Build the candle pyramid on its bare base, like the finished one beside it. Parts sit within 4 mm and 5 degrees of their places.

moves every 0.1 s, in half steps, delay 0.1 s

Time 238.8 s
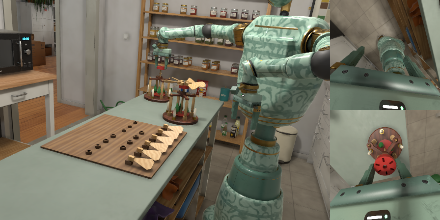C517 R500572705501600500409501542057e571504694 L585586506500600500462500592110e617514443

R502510501
R502510501
R502510501
R501510498
R501510498
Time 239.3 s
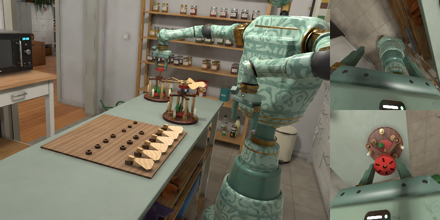C517 R500575705500600500409501542057e570505694 L585586506500600500462500592110e617514443

R500508500
R500508500
R502510501
R502510501
hold
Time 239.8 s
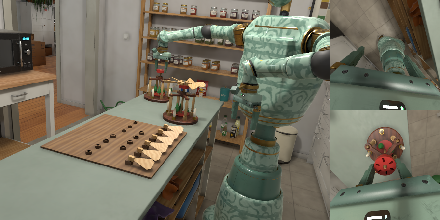C517 R500578705500600500409501542057e570505694 L585586506500600500462500592110e617514443

hold
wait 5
R502500501500500500508
hold
hold
hold
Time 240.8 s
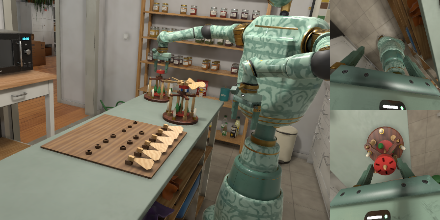C517 R500579705500600500409501542065e570505694 L585586506500600500462500592110e617514443

R500492500
R500480500
R500468500
R501462498
R500466487500496500500
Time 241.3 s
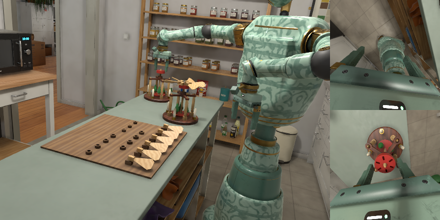C517 R500575705500600500409500542065e570505694 L585586506500600500462500592110e617514443

R495478469500492500500
R488490444500486500500
R480500419500478500500
R477508401502472501500
R477514395502470499500
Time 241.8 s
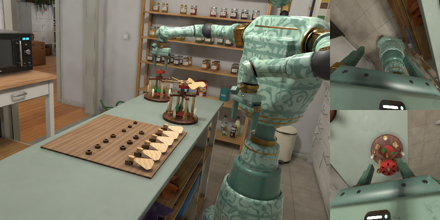C517 R498570694500600500405500532065e570504694 L585586506500600500462500592110e617514443

R476518393501472498500
R476518391500472500500
R476518391502470501497e455510470
R478518391502470501500
R478514393502470501496
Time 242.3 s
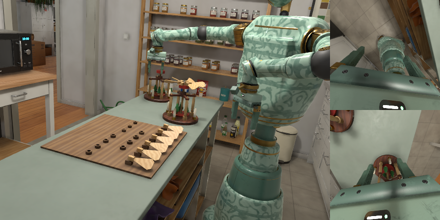C517 R492575666500600502400500507062e560508688 L585586506500600500462500592110e617514443

R480516392500470500500
R480514392500470500494
R483514390500470500500
R485512391502472501491
R485510389502472501500
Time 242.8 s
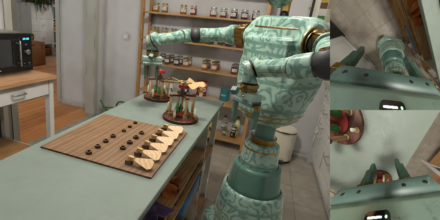C517 R486579638500600503402500479052e547512675 L585586506500600500462500592110e617514443

R488508388502470501492
R492510389501470502500
R498514389499470502494
R507520392500470500500e471512431
R514524391501470502497
